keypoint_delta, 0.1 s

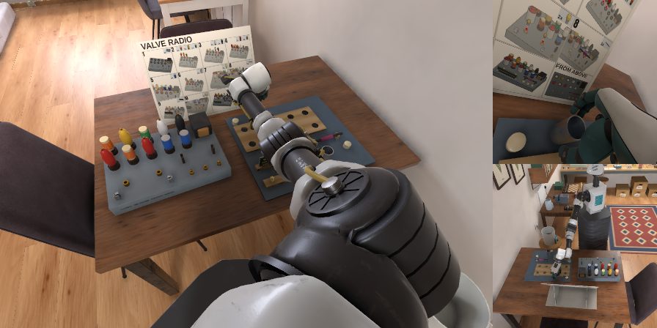R 39 632 743, 0 100 -1, 11 1 99, 54, tips 16 12 124, 24 81 125, 6 81 125, -10 40 66, -22 39 59. Base. Head -49 53. Camera 698, 2 81 59, 100 -2 0

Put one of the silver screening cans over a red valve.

R500500500501500508500500493t499506500i500495500m500495500r500500500l500500499 B500500500 E500500
